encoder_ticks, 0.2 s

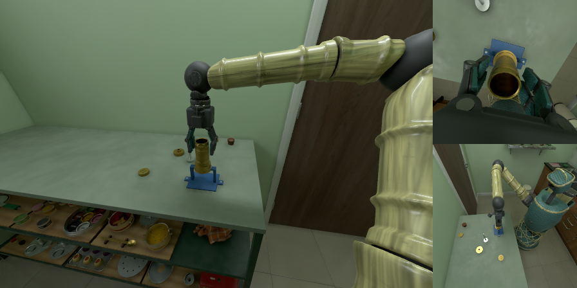R joints 146 40 58 114 131 82 90, 589 -128 163, 0 1 -100, -50 -87 -1, 67. Torso joints 394. Base. Head -19 28. Camera 137 -30 421, 84 -28 -47, -32 -95 0
3709,2499,2706,3345,3536,2984,3066,67,394,0,0,2048,1835,2366

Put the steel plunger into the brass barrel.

3711,2499,2707,3343,3538,2987,3065,67,394,0,0,2048,1836,2366
